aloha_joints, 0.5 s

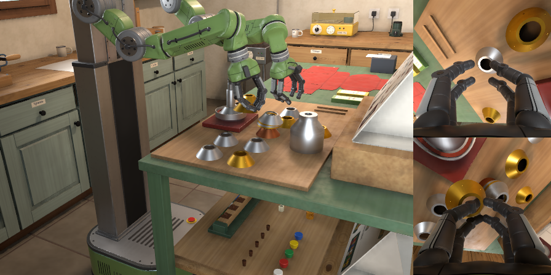R joints -11 -13 49 72 148 112 117, 529 -87 113, 25 14 -96, 75 60 28, 0, tips 18 -6 146, 18 9 146, -18 7 146, -18 -4 146. L joints -14 2 41 56 126 113 -147, 567 153 79, 18 26 -95, -51 -80 -32, 26, tips 18 21 146, 18 -21 146, -18 -21 146, -18 21 146. Torso joints 787. Base. Camera 974 -1160 481, -46 80 -38, 87 49 -3
[-0.246, 0.037, 0.707, 0.985, 2.193, 1.971, -2.570, 0.21, 0.018, 0.021, 0.146, 0.018, -0.021, 0.146, -0.018, -0.021, 0.146, -0.018, 0.021, 0.146, -0.198, -0.234, 0.862, 1.255, 2.587, 1.953, 2.043, 0.00, 0.018, -0.006, 0.146, 0.018, 0.009, 0.146, -0.018, 0.007, 0.146, -0.018, -0.004, 0.146, 0.787, 0.000, 0.000, 0.000]

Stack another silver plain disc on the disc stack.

[-0.197, 0.043, 0.669, 0.974, 2.222, 1.920, -2.537, 0.21, 0.018, 0.021, 0.146, 0.018, -0.021, 0.146, -0.018, -0.021, 0.146, -0.018, 0.021, 0.146, -0.277, -0.053, 0.675, 1.206, 2.585, 1.694, 2.719, 0.00, 0.018, 0.006, 0.141, 0.018, -0.007, 0.139, -0.018, -0.008, 0.138, -0.018, 0.011, 0.138, 0.787, 0.000, 0.000, 0.000]
